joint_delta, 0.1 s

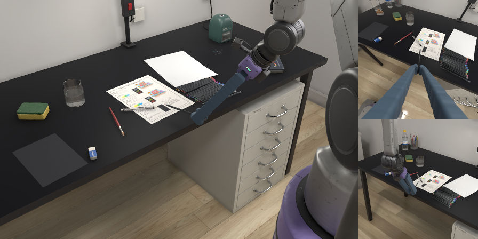R joints 43 48 132 -54 -35 -1, 621 -296 55, 56 11 -82, 20 -98 0, 4. Torso joints 199. Camera -49 502 765, 57 -59 -58, -72 -70 0

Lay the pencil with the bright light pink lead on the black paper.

R495498502506500499496
